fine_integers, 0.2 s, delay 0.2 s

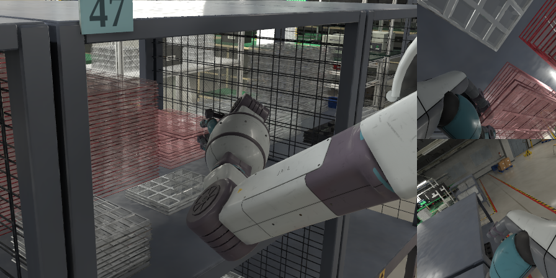R 441 -339 1434, 80 -29 -52, -40 -91 -9, 119, tips 21 -14 152, 30 130 154, 6 130 155. L 898 -252 953, 91 -41 5, -4 2 100, 13, tips 22 -40 153, 32 -73 154, 6 -73 154. Camera -20 819 1363, 61 -73 -30, -76 -65 2
44064,-33938,143368,25709,-5997,14685,11900,2126,-1355,15192,2996,12956,15361,573,13024,15452,89816,-25205,95254,13407,8670,9108,1291,2185,-3968,15253,3156,-7252,15431,614,-7346,15398

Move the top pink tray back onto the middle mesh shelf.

44053,-33937,143370,25708,-5997,14685,11900,2125,-1353,15192,2996,12954,15362,572,13022,15453,89102,-25162,98395,13250,8354,9355,0,2545,-7237,13950,2944,-5083,14526,652,-6226,14894
